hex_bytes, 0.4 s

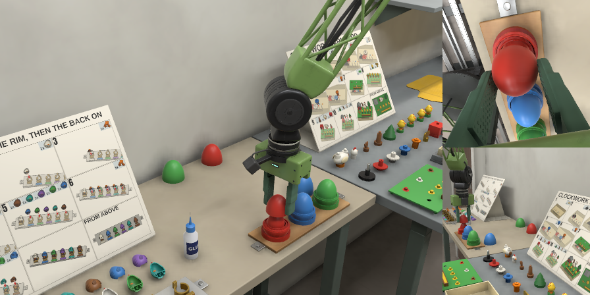R 131 623 913, 0 100 0, -73 0 68, 46. Base. Camera 699, 1 47 88, 100 -1 0

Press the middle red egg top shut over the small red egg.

7FE7FD941800800800A71800800800
